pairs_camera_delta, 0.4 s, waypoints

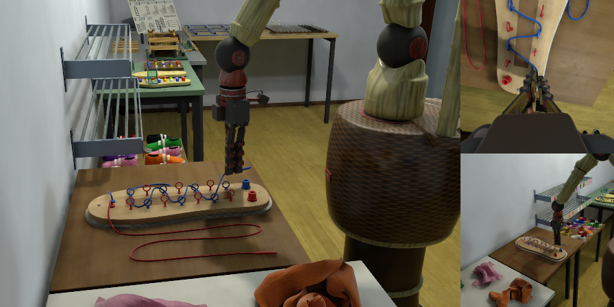R 5 32 1218, 0 93 36, -42 -33 85, 3. Camera 556, 1 -93 -37

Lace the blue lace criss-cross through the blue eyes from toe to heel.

position x=-1 y=+0 z=+72 rotation rx=+0.6 ry=+3.5 rz=+1.3 grip=-3
